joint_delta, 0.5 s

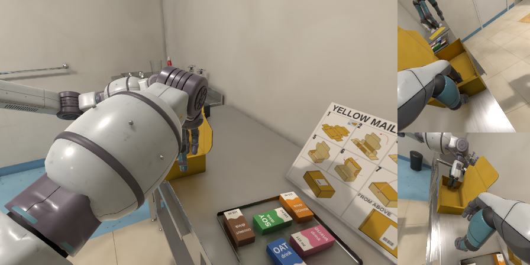R joints 91 53 -59 95 91 -71 -21, 760 -241 174, -1 -2 -100, 53 85 -2, 64, tips 22 16 153, 30 100 155, 6 100 154. L joints 78 28 -43 76 81 -88 -56, 800 126 33, 0 6 -100, -2 100 6, 4, tips 22 -47 152, 30 -70 153, 6 -72 153. Torso joints 483. Base. Camera 579 -737 523, 36 81 -46, 91 -41 -2

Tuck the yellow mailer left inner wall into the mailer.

R536481490369356534710501t500500500i500500500m500500500 L537465494404491506462496t503477491i500512495m501507498 B500500500
